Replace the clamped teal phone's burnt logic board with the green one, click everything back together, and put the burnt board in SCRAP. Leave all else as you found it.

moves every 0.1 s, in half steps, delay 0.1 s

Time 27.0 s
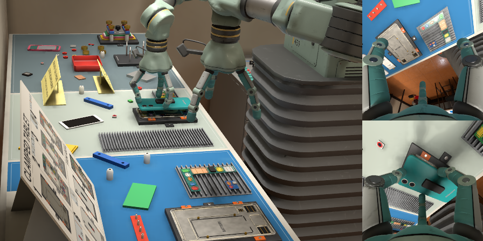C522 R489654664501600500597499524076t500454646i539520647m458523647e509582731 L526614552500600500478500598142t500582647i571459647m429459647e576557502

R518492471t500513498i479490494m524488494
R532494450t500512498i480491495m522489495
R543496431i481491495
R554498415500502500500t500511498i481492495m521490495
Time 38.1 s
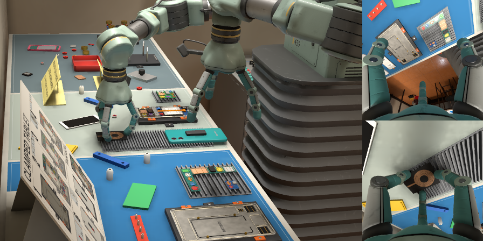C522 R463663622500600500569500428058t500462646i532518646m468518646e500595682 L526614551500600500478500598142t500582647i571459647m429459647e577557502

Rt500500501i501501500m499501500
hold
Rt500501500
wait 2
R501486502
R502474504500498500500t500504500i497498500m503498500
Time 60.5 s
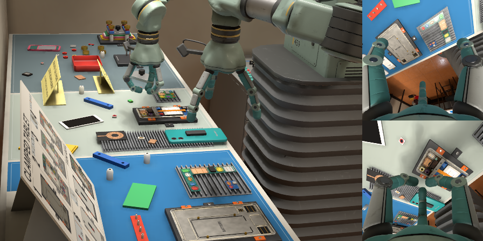C522 R483647656500600500597500524016t500483633i513508633m487507633e505578723 L526614552500600500478500598142t500582647i571459647m429459647e577557502

Rt500503497i494496496m506496496
R501500502t500501500i501500500m500501500
Ri502501501m498501501
Rm497502502
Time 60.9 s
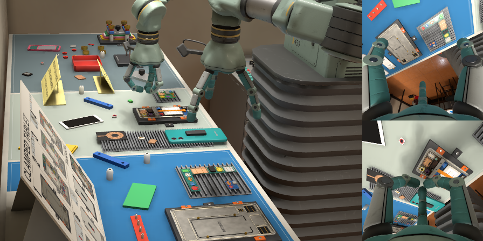C522 R483647656500600500597500524010t500485632i510506631m490506631e505578723 L526614552500600500478500598142t500582647i571459647m429459647e577557502

R503500501
hold
R503502501
R503502501
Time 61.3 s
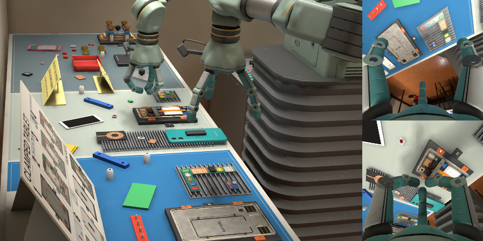C522 R483647656500600500597500524013t500485633i512507632m488507632e505578723 L526614552500600500478500598142t500582647i571459647m429459647e577557502

R503502501
R502502499
R502502499
R501504502
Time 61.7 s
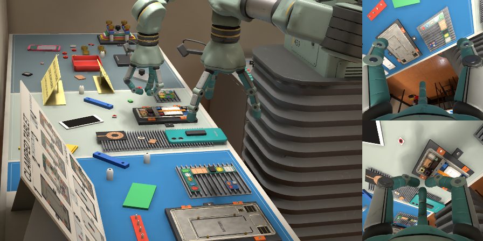C522 R483648656500600500597500524013t500485633i512507632m488507632e505579723 L526614552500600500478500598142t500582647i571459647m429459647e577557502

R501504502
R501504502
R503502501
R503504501
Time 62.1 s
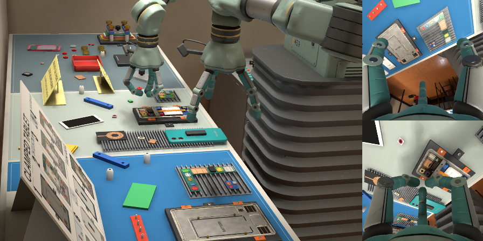C522 R483649656500600500597500524013t500485633i512507632m488507632e505579723 L526614552500600500478500598142t500582647i571459647m429459647e577557502

R503504501
R503504501
R503504501
R503504501
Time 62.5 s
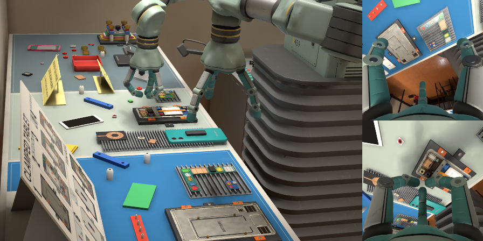C522 R483651656500600500597500524013t500485633i512507632m488507632e505580723 L526614552500600500478500598142t500582647i571459647m429459647e577557502

R503506501
R503506501
R503506501
R501504502
